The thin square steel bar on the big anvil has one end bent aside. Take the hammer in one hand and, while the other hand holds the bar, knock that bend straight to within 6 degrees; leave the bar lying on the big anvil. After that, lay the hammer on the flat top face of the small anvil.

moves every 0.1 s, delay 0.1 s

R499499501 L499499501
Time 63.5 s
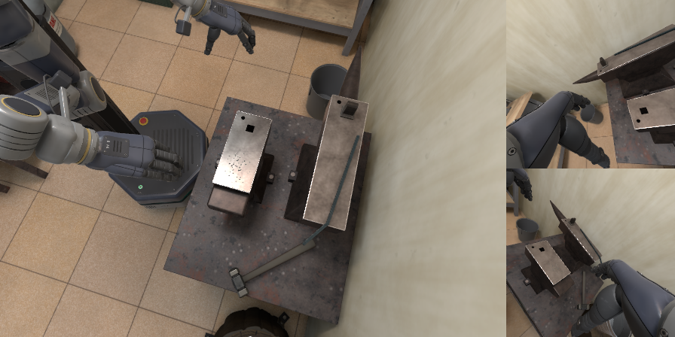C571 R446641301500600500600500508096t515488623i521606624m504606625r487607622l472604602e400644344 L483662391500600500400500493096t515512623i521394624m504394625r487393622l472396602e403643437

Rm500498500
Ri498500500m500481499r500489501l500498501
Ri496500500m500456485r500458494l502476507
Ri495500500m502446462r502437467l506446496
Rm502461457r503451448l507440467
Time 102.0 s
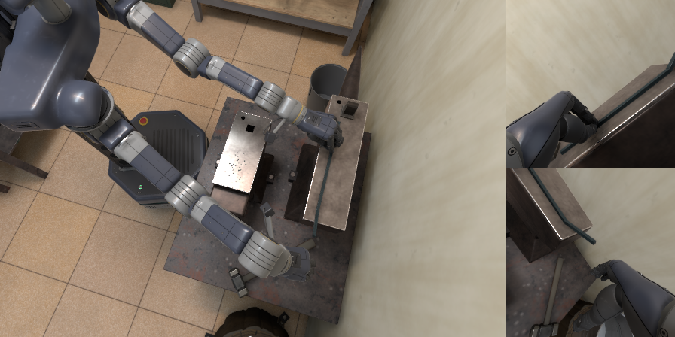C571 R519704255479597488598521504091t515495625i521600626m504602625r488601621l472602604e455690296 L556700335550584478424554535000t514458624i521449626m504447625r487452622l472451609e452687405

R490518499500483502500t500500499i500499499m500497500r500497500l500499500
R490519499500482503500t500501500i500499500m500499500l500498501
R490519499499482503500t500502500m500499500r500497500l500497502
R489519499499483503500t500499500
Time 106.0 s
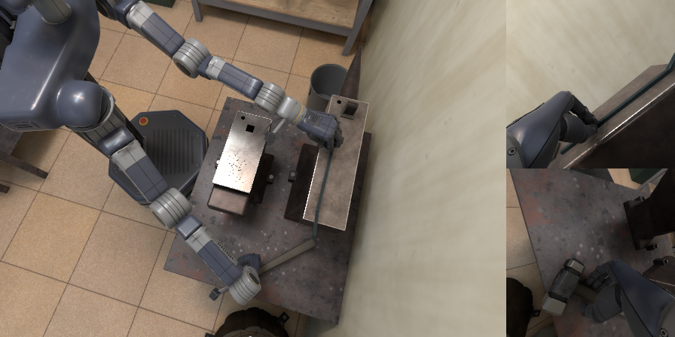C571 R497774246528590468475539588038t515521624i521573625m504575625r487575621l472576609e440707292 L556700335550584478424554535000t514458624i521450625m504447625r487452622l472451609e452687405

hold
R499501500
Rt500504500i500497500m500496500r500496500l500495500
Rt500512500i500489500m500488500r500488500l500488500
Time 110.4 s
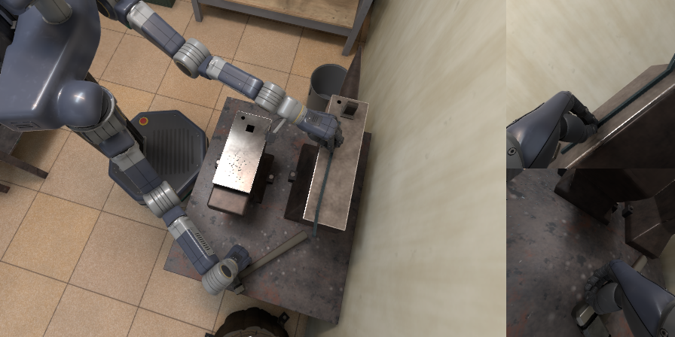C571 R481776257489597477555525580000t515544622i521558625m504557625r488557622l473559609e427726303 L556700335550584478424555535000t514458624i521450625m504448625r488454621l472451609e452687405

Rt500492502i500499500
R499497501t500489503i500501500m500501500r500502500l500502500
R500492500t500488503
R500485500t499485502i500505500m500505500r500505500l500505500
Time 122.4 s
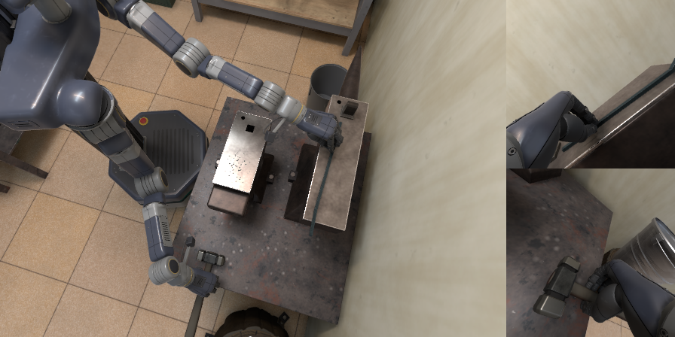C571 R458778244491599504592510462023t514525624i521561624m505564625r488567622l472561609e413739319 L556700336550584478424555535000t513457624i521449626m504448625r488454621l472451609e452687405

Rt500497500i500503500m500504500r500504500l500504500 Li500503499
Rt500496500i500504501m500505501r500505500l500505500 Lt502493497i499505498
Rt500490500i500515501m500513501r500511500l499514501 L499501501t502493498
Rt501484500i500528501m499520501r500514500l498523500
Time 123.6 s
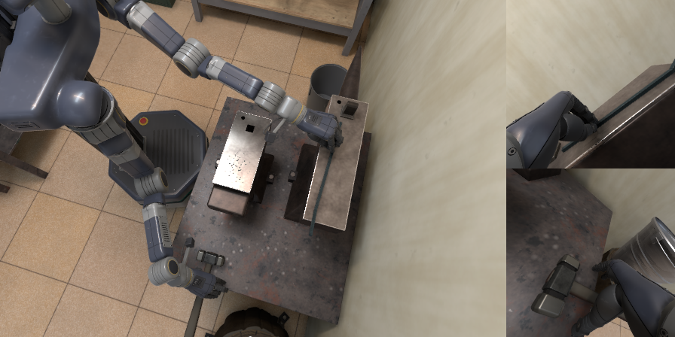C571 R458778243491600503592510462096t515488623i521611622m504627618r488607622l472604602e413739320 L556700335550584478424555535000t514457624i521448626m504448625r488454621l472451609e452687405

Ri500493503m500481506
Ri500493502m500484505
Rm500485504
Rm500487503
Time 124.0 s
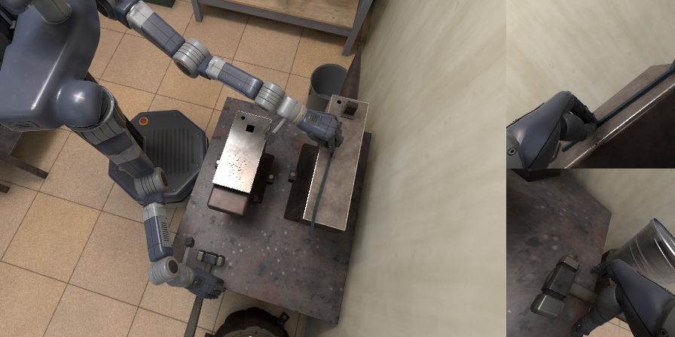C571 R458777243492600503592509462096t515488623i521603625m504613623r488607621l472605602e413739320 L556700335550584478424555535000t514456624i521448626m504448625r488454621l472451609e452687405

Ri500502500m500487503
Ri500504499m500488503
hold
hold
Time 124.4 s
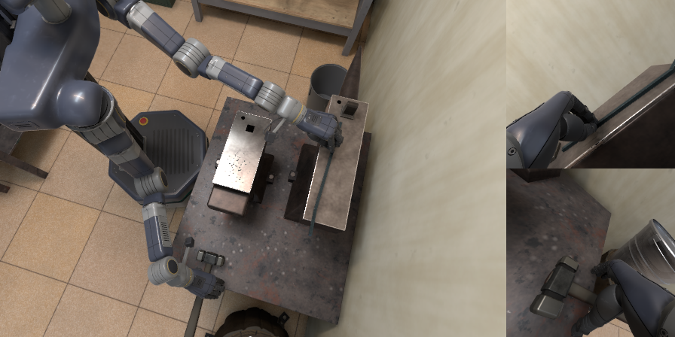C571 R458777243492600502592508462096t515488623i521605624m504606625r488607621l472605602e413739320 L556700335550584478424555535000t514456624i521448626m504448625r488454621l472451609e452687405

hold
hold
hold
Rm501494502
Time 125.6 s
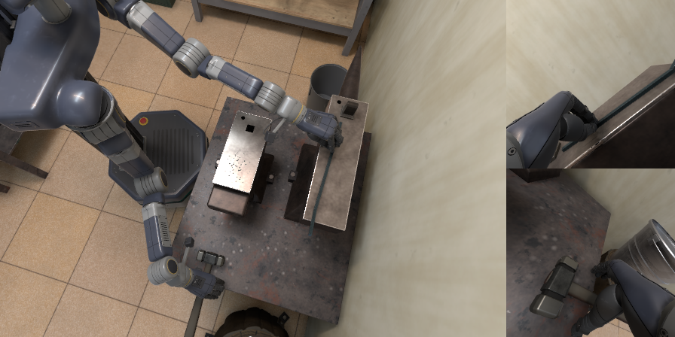C571 R458777243492600502592508462096t515488623i521606624m504605626r488607621l472605602e413739320 L556700335550584478424555535000t514456624i521448626m504448625r488454621l472451609e452687405

hold
hold
Rm500498500
hold
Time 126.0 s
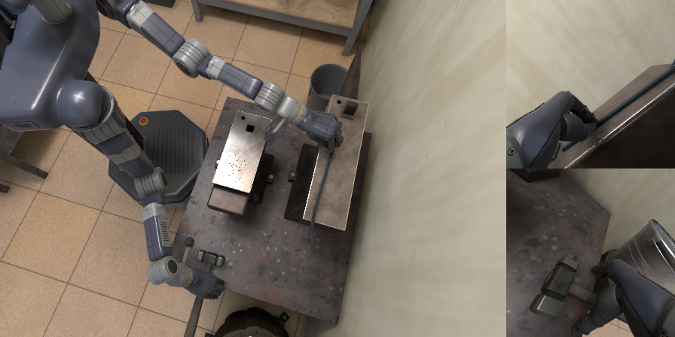C571 R458777243492600502592508462096t515488623i521606624m504605626r488607621l472605602e413739320 L556700335550584478424555535000t514456624i521448626m504448625r488454621l472451609e452687405

hold
hold
Rm500498501
hold
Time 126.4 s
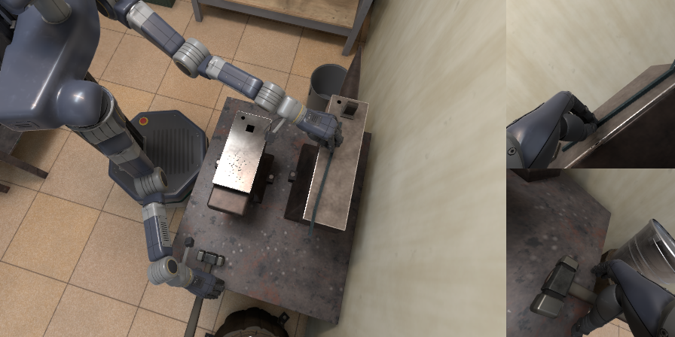C571 R458777243492600502592508462096t515488623i521606624m504605625r488607621l472605602e413739320 L556700335550584478424555535000t514456624i521448626m504448625r488454621l472451609e452687405

Rm500498502
hold
Rm499499501
Rm499499501
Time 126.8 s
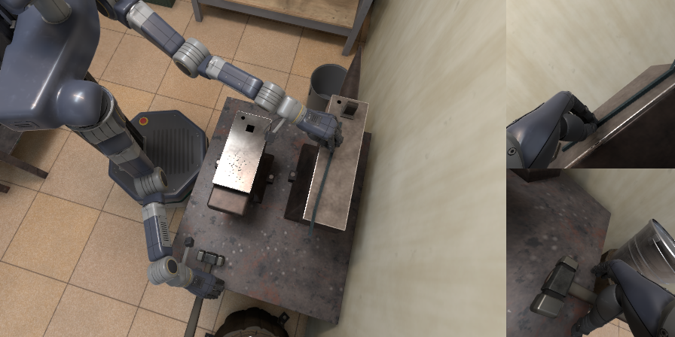C571 R458777243492600502592508462096t515488623i521606624m504605626r488607621l472605602e413739320 L556700335550584478424555535000t513456624i521448626m504448625r488454621l472451609e452687405

hold
hold
Rm500500501
hold
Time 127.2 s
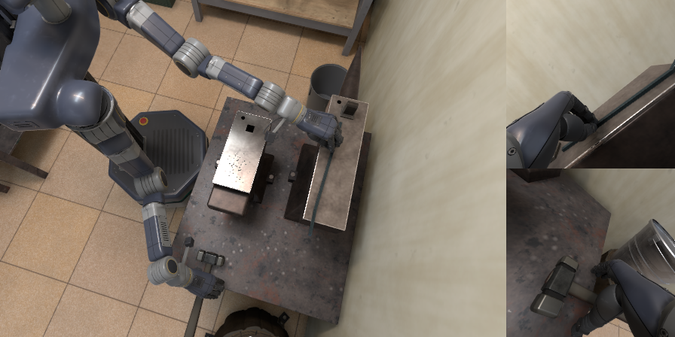C571 R458777243492600502592508462096t515488623i521606624m504605626r488607621l472605602e413739320 L556700335550584478424555535000t513456624i521448626m504448625r488454621l472451609e452687405

hold
hold
R498504501
R497501498e498498493
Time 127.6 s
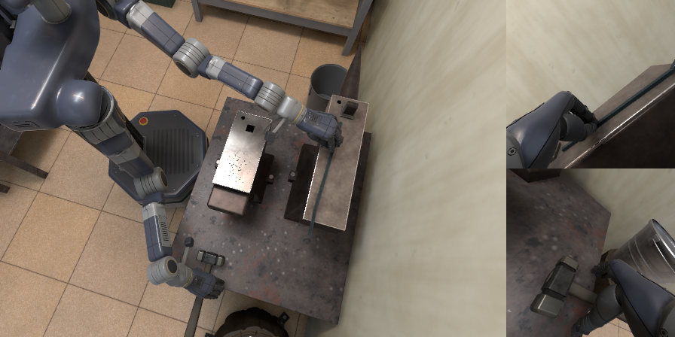C571 R458777243492600502592508462096t515488623i521606624m504606626r488607621l472605602e413739320 L556700335550584478424555535000t513456624i521448626m504448625r488454621l472451609e452687405

R495498493m499501500
R494493485501499500500
R494489481500498497500m499500500
R495491485500498494500
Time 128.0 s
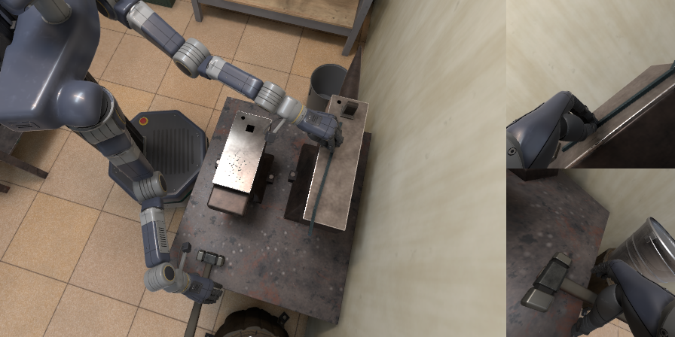C571 R456775238492600503593508463096t515488623i521606624m503606626r488607621l472605602e413738316 L556700335550584478424555535000t513456624i521448626m504448625r488454621l472451609e452687405

R496497491500497491500
R497501494499496490500m501500499
R498502495499496490500
R498502496499496490500
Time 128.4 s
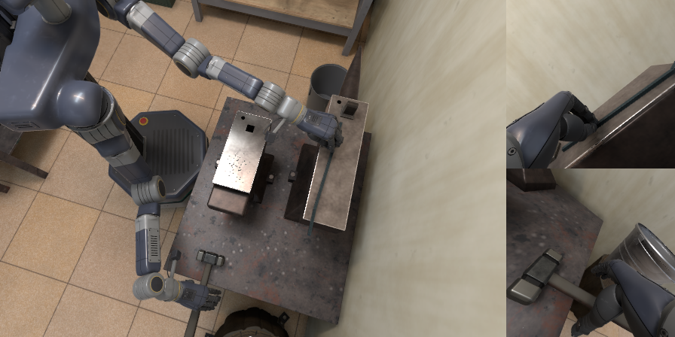C571 R455775234506600503595496468096t515488623i521606624m504606625r488607621l472605602e413736312 L556700335550584478424555535000t513456624i521448626m504448625r488454621l472451609e452687405

R498501496499496490500
R498502496499496490500
R498502496499496490500
R498502496499496490500
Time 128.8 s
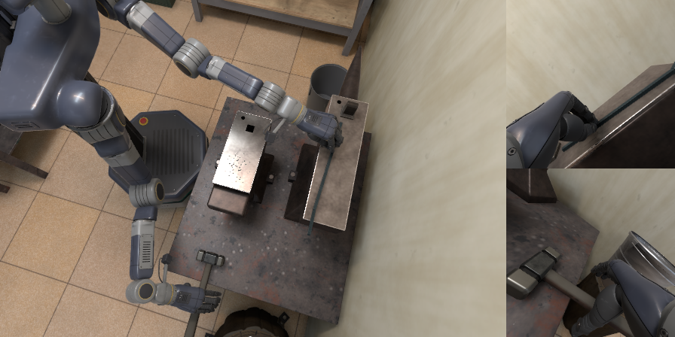C571 R455776232521598502595481474096t515488623i521606624m504606625r488607621l472605602e412735310 L556700335550584478424555535000t513456624i521448626m504448625r488454621l472451609e452687405

R498502496499496490500
R498502495499496490500
R498502495499497490500
R499502496499496490500
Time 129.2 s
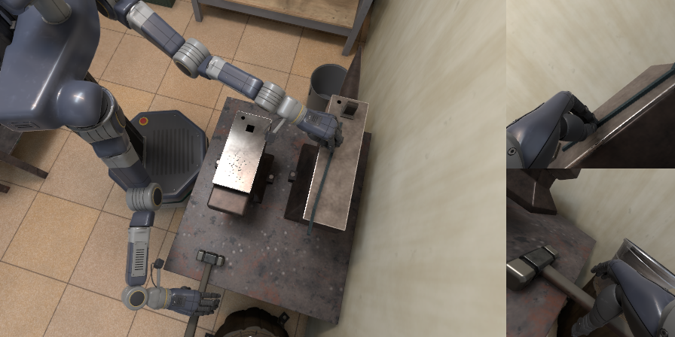C571 R455777230536593503592466480096t515488623i521606624m504606625r488607621l472605602e411734306 L556700335550584478424555535000t513456624i521448626m504448625r488454621l472451609e452687405

R498503496499496490500
R498503495499496490500
R498503496499496491500
R498502497499497493500
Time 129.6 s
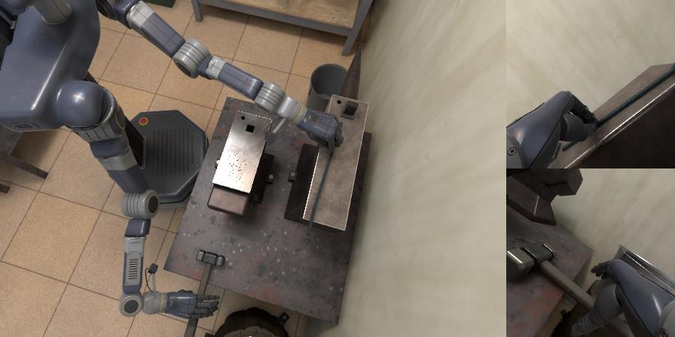C571 R455778228549587504586452487096t515488623i521606624m504606625r488607621l472605602e409730300 L556700335550584478424555535000t513456624i521448626m504448625r488454621l472451609e452687405

R499501498500498495500
hold
hold
hold
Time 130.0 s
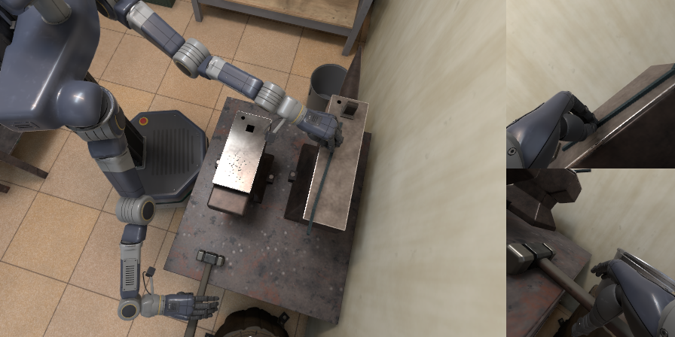C571 R455778227554584505584446489096t515488623i521606624m504606625r488607621l472605602e408727295 L556700335550584478424555535000t513456624i521448626m504448625r488454621l472451609e452687405

hold
hold
hold
hold
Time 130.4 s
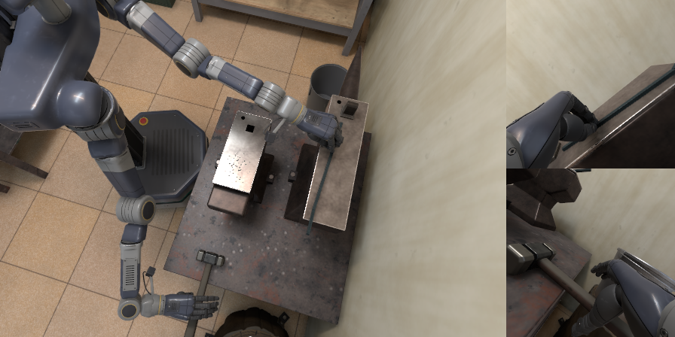C571 R455778227554584505584447489096t515488623i521606624m504606625r488607621l472605602e408727295 L556700335550584478424555535000t513456624i521448626m504448625r488454621l472451609e452687405

hold
hold
hold
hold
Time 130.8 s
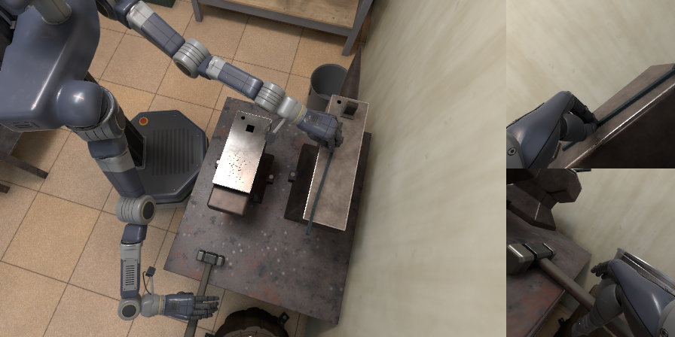C571 R455779227554584505584447489096t515488623i521606624m504606625r488607621l472605602e408727295 L556700335550584478424555535000t513456624i521448626m504448625r488454621l472451609e452687405

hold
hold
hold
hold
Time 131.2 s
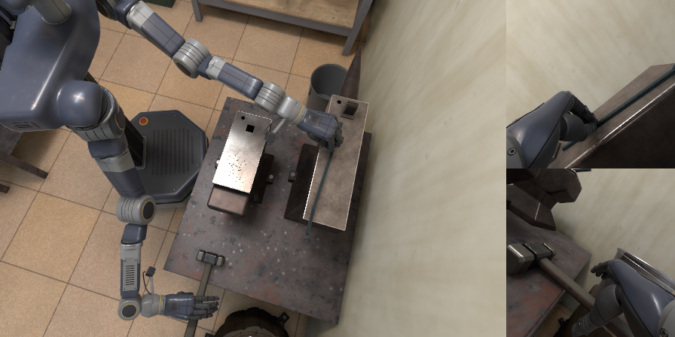C571 R455779227554584505584447489096t515488623i521606624m504606625r488607621l472605602e408727295 L556700335550584478424555535000t513456624i521448626m504448625r488454621l472451609e452687405

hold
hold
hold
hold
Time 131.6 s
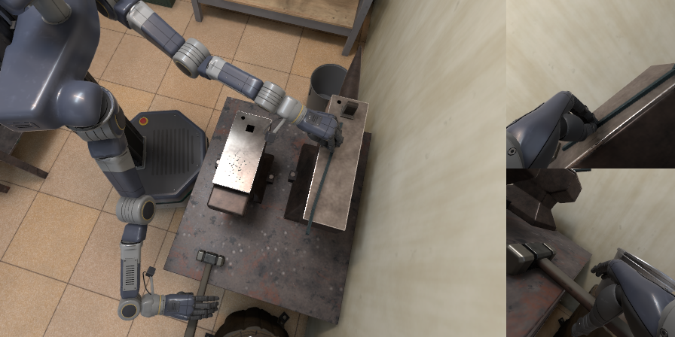C571 R455779227554584505584447489096t515488623i521606624m504606625r488607621l472605602e408727295 L556700335550584478424555535000t513456624i521448626m504448625r488454621l472451609e452687405

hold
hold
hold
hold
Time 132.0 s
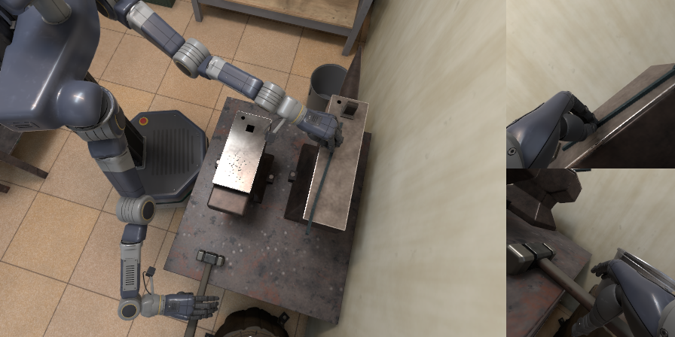C571 R455779227554584505584447489096t515488623i521606624m504606625r488607621l472605602e408727295 L556700335550584478424555535000t513456624i521448626m504448625r488454621l472451609e452687405

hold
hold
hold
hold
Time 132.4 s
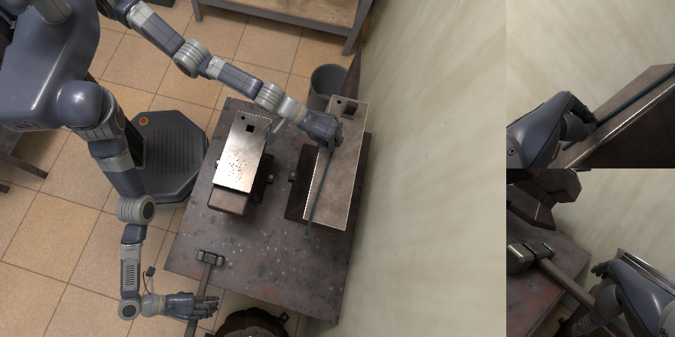C571 R455779227554584505584447489096t515488623i521606624m504606625r488607621l472605602e408727295 L556700335550584478424555535000t513456624i521448626m504448625r488454621l472451609e452687405

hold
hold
R500502502500500502500
R500507503501500504500
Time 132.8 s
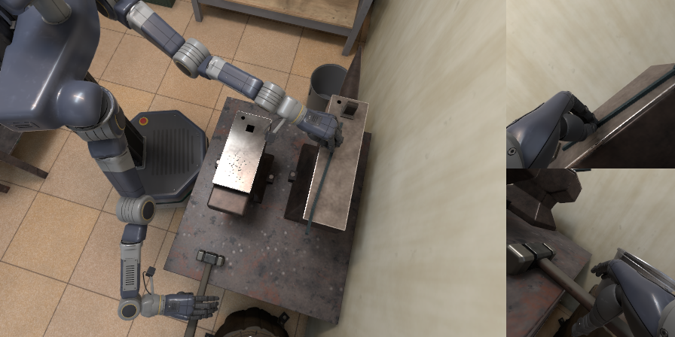C571 R455779227554584505584447489096t515488623i521606624m504606625r488607621l472605602e408727295 L556700335550584478424555535000t513456624i521448626m504448625r488454621l472451609e452687405

R500514505501499506500
R500518505502499508500
R500521505502499508500
R500521504501499506500
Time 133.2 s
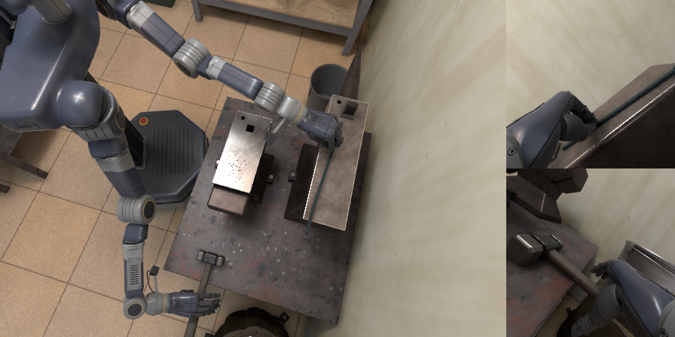C571 R455786229545589508589456488096t515488623i521606624m504606625r488607621l472605602e408727295 L556700335550584478424555535000t513456624i521448626m504448625r488454621l472451609e452687405

R499517503
R499511501500500501500
R499506501
hold
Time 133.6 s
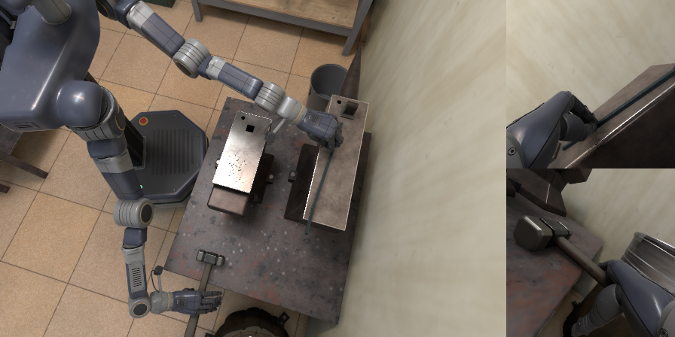C571 R455793230541591509591460489096t515488623i521606624m504606625r488607621l472605602e407724292 L556700335550584478424555535000t513456624i521448626m504448625r488454621l472451609e452687405

hold
hold
hold
hold
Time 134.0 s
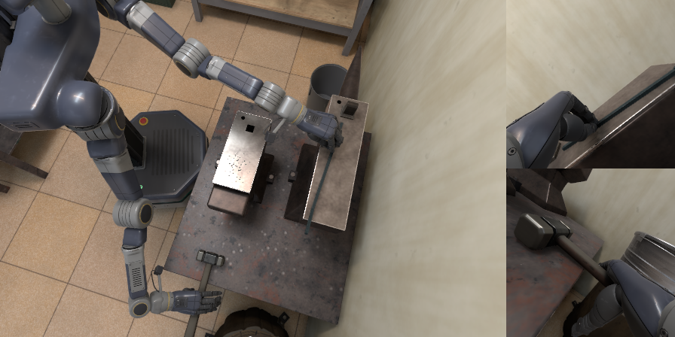C571 R455793230541591509591460489096t515488623i521606624m504606625r488607621l472605602e407724292 L556700335550584478424555535000t513456624i521448626m504448625r488454621l472451609e452687405

R500498501
hold
hold
hold
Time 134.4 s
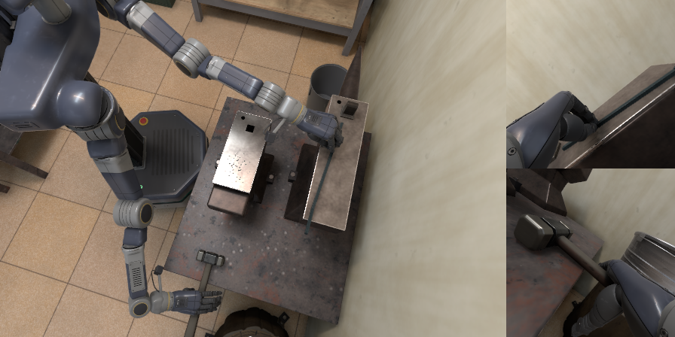C571 R455793230541591509591460489096t515488623i521606624m504606625r488607621l472605602e407724292 L556700335550584478424555535000t513456624i521448626m504448625r488454621l472451609e452687405

hold
Ri499500500m500495501r500499500
Ri498500500m500472497r499482501l500494503
Ri496500500m500447477r500453490l503467507
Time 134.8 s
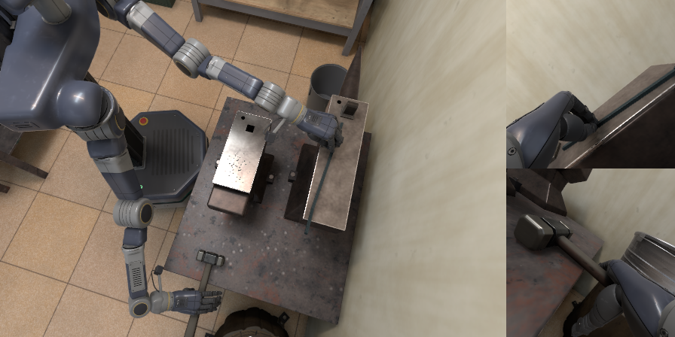C571 R455793230541591509591460489096t515488623i520606624m504602625r488605622l472604602e407724292 L556700335550584478424555535000t513456624i521448626m504448625r488454621l472451609e452687405

Ri495500500m501449460r502439461l507441489
Rm503471456r503458446l507445460
Rr501484460l501473455
Rr501499483l501496469
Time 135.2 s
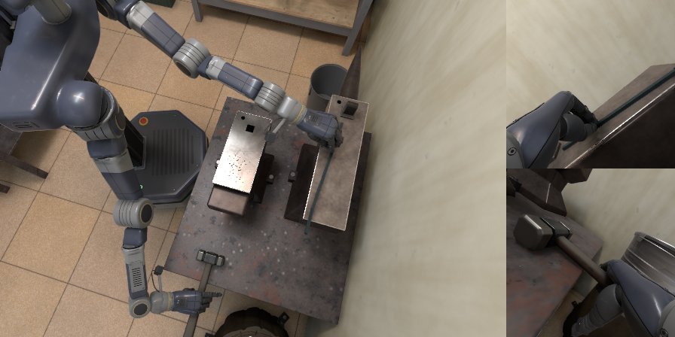C571 R455793230541591509591460489072t515488623i515606624m506545580r490540576l478538579e407724292 L556700335550584478424555535000t513456624i521448626m504448625r488454621l472451609e452687405

Rm500499497l500504484 Lt502494498i500505498
Rr500501497l500504489
Rr500501497l500505490
Rt500508502i500492502l500503493 Li499506498
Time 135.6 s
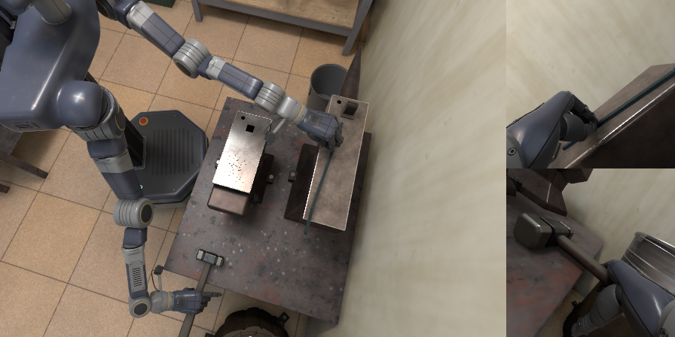C571 R455793230541591509591460489072t515488623i515606624m506543574r490540567l478538562e407724292 L556700335550584478424555535000t514456624i521448626m504448625r488454621l472451609e452687405

Rt500510502i500489502r500500499l501502496
Rl501501497
Rt500505500i500495500
Rt500503500i500496500r500501499
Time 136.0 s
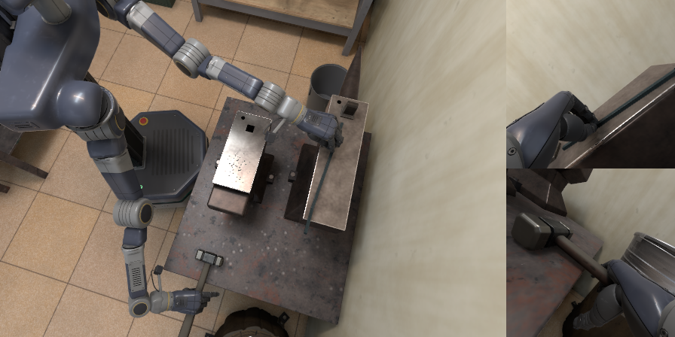C571 R455793230542591509591459489057t515498625i515595626m506543574r490539567l478537563e407724292 L556700335550584478424555535000t513456624i521448626m504448625r488454621l472451609e452687405

Rt500503500i500496500
Rt500504500i500495500
Ri500496500r500501499
Rt500503500i500496500
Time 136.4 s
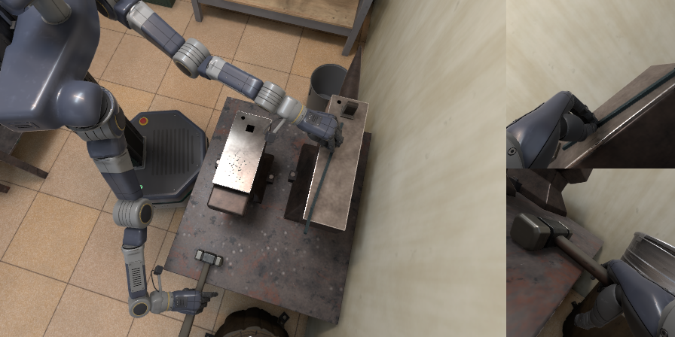C571 R455793230541591509591460489049t515502625i515589626m506543574r490539567l478537563e407724292 L556700335550584478424555535000t513456624i521448626m504448625r488454621l472451609e452687405

Rt500503500i500495500
Rt500503500
Rt500503500i500496500
Rt500503500i500495500
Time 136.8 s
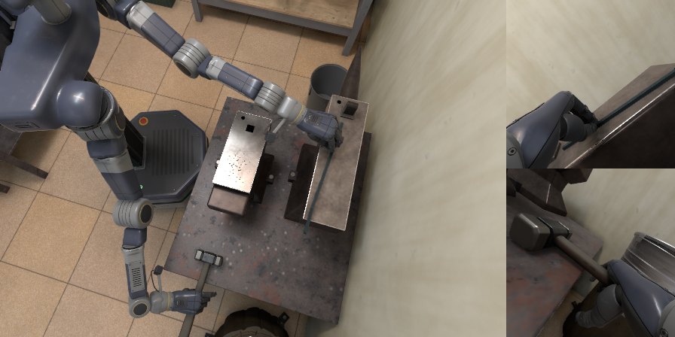C571 R455793230541591509591460489043t516505625i515584625m506543574r490540567l478537563e407724292 L556700335550584478424555535000t513456624i521448626m504448625r488454621l472451609e452687405

Rt500503500i500495500
Rt500503500i500495500
Rt500503500i500495500
Rt500503500i500495500
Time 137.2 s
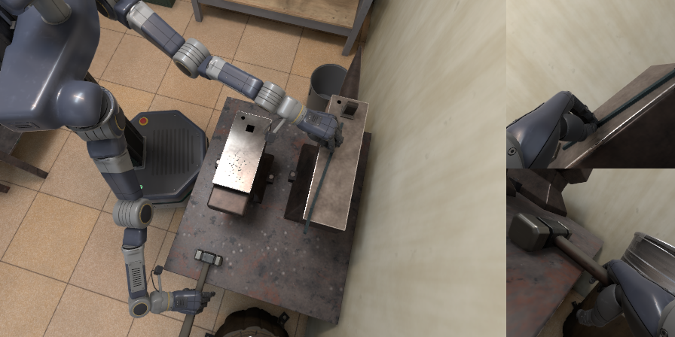C571 R455793230541591509591460489037t515509625i515578626m506543574r490540567l478537563e407724292 L556700335550584478424555535000t513456624i521448626m504448625r488454621l472451609e452687405

Rt500503500i500495500
Rt500504500i500495500
Rt500504500i500495500
Rt500505500i500495500
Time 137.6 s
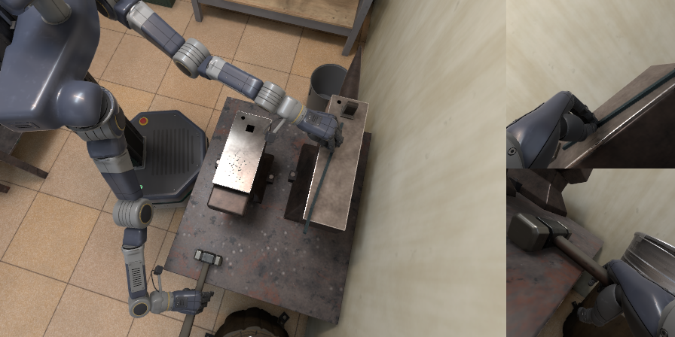C571 R455793230541591509591460489029t515513625i515572626m506543574r490540567l478537563e407724292 L556700335550584478424555535000t513456624i521448626m504448625r488454621l472451609e452687405

Rt500505500i500494500
Rt500505500i500494500
Rt500505500i500494500
Rt499506500i500494500
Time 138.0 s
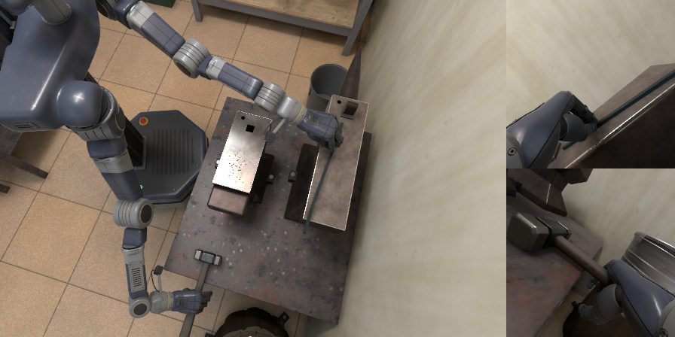C571 R455793230541591509591460489020t516519625i516565626m506543574r490540567l478537563e407724292 L556700335550584478424555535000t513456624i521448626m504448625r488454621l472451609e452687405

Rt499506500i499499500
Rt500506500
Rt500506500
Rt500506500
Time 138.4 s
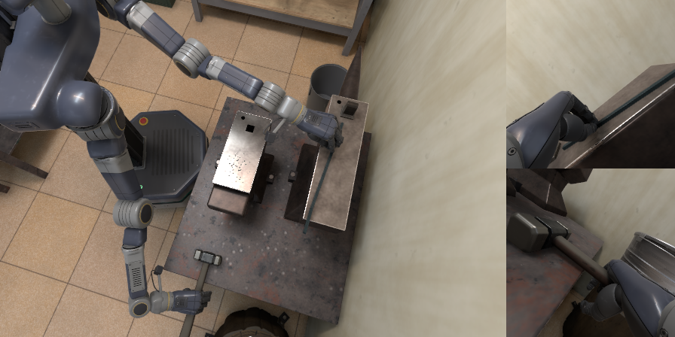C571 R455793230541591509591460489012t515526625i515563626m506543574r490540567l478537563e407724292 L556700335550584478424555535000t513456624i521448626m504448625r488454621l472451609e452687405

Rt500506500
Rt500506500
Rt500506500
Rt500506500
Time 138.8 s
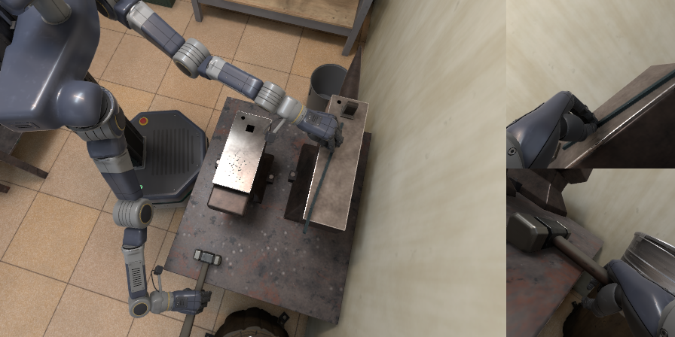C571 R455793230541591509591460489005t515533625i515563626m506543574r490540567l478537563e407724292 L556700335550584478424555535000t513456624i521448626m504448625r488454621l472451609e452687405

Rt500506500
Rt500506500
Rt500503499i501495499
Rt501513494i502484495m500500498r500501498
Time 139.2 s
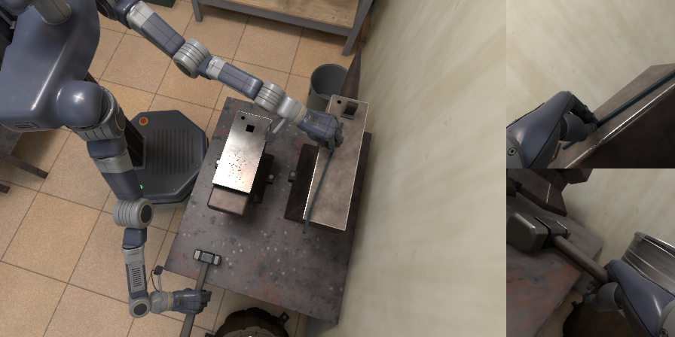C571 R455793230541591509591460489000t515541625i515562626m506543574r490540567l478537563e407724292 L556700335550584478424555535000t513456624i521448626m504448625r488454621l472451609e452687405

Rt503525487i505473488m500500497r500500497
Rt505531481i507469482m500500497
Rt503524487i505475487m500500497r500500497
Rt502515492i503483492m500500497r500500497
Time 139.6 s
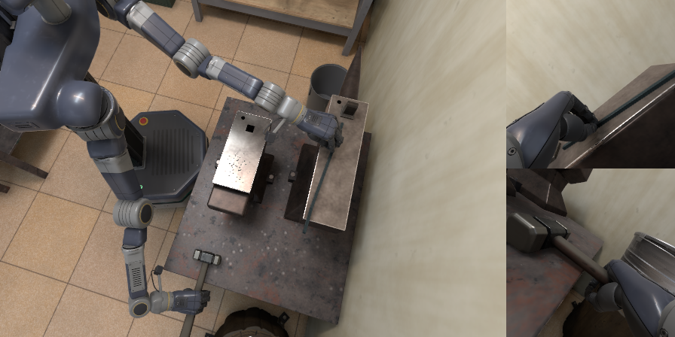C571 R455793230541591509591460489000t515547622i516555624m506544571r490539566l478537563e407724292 L556700335550584478424555535000t513456624i521448626m504448625r488454621l472451609e452687405

Rt501506496i502491496m500500497
Rt500498500i501500500m500500497r500500497
Rt500495500i500504501m500500497
Rm500500497r500500497
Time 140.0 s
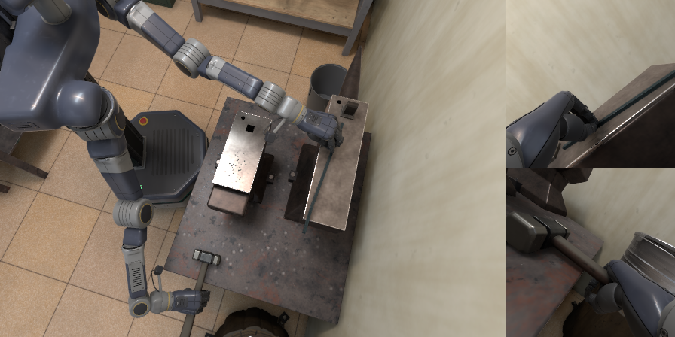C571 R455793230541591509591460489000t515544622i517556624m506543569r490538566l478537563e407724292 L556700335550584478424555535000t513456624i521448626m504448625r488454621l472451609e452687405

Rt501502499i500498499
Rt502518493i503483493m500501498r500500497
Rt505530484i506472484l501501496
Rt504527485m500500497
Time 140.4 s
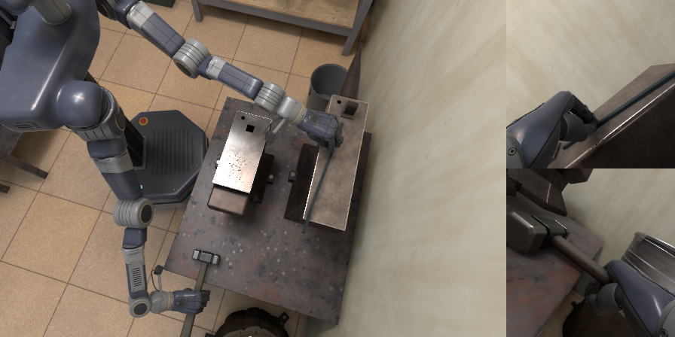C571 R455793230541591509591459489000t515546621i518555624m506543569r490538565l478537563e407724292 L556700335550584478424555535000t513456624i521448626m504448625r488454621l472451609e452687405

Rt503517491i503482491r500500497
Rt503509495i503491496l501502496
Rt502500499i501499500m500500497r500500497
Rt501492502i500506503
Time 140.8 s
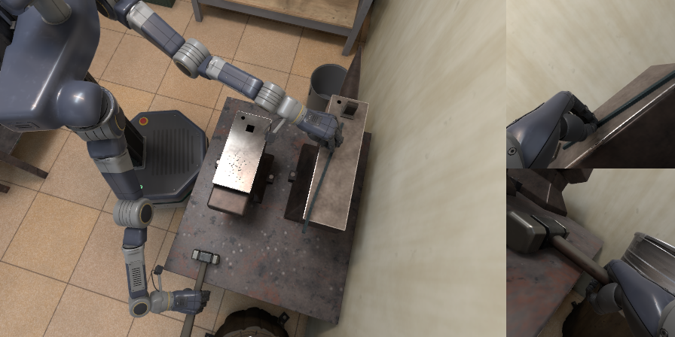C571 R455793230542591508591459489000t514547620i517556623m506543568r490538565l478537563e407724292 L556700335550584478424555535000t513456624i521448626m504448625r488454621l472451609e452687405

Rm500500497
Rt501500500i500500499m500501498r500500497
Rt502518493i503483492m500501499
Rt505531484i506472483m500501498
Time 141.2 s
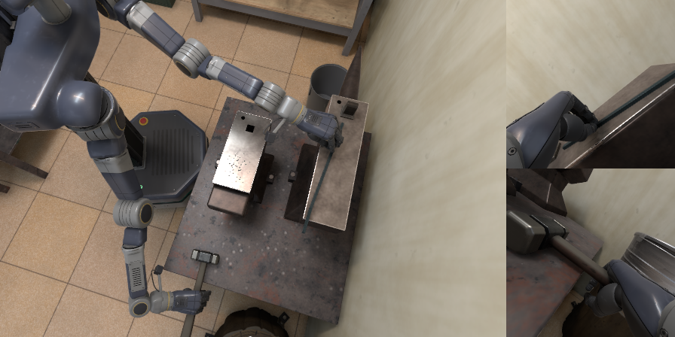C571 R455793230542591508591459489000t515543621i517557624m506542568r490537565l478537563e407724292 L556700335550584478424555535000t513456624i521448626m504448625r488454621l472451609e452687405

Rt504526486i504477486m500500497
Rt503516491i503485492
Rt504507496i503493497
Rt502497500i499501501m500500497r500500497
